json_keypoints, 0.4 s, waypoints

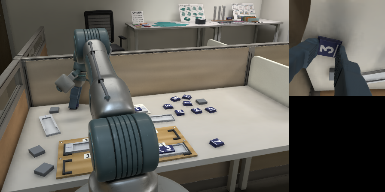R 777 -14 19, 0 28 -96, -90 42 12, 34. Base. Camera -401 147 532, 84 -38 -38, -41 -91 0
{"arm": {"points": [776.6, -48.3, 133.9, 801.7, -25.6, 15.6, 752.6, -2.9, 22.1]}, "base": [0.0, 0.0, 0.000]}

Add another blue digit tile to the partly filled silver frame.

{"arm": {"points": [765.7, -50.2, 163.9, 786.9, -25.6, 46.0, 744.6, -6.5, 51.7]}, "base": [-0.1, 0.0, 0.000]}
